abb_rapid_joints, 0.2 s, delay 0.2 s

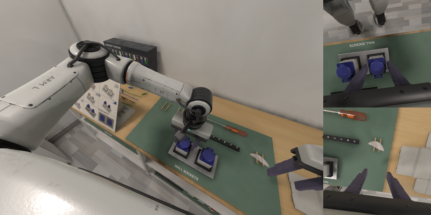R joints 85 82 -91 126 -94 86 56, 340 -351 115, 0 0 -100, -21 -98 0, 66. L joints 94 11 -104 103 -90 76 -101, 372 -8 88, 0 0 -100, 20 98 0, 66. Torso joints 379. Base. Camera 145 25 547, 64 21 -74, 31 -95 0
T_ROB_R: MoveAbsJ [85.1,82.0,-90.9,126.2,-93.8,86.0,56.2], vmax, fine, tool0;
T_ROB_R: g_MoveTo 65.8;
T_ROB_L: MoveAbsJ [93.5,11.4,-103.9,102.9,-89.6,76.4,-100.6], vmax, fine, tool0;
T_ROB_L: g_MoveTo 65.8;
Set_torso [378.6];
Set_base [0.0,0.0,0.0];

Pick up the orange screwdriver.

T_ROB_R: MoveAbsJ [85.3,82.1,-90.7,126.2,-93.5,86.3,56.1], vmax, fine, tool0;
T_ROB_L: MoveAbsJ [96.4,11.6,-103.4,103.5,-86.6,76.9,-100.9], vmax, fine, tool0;
Set_torso [376.5];
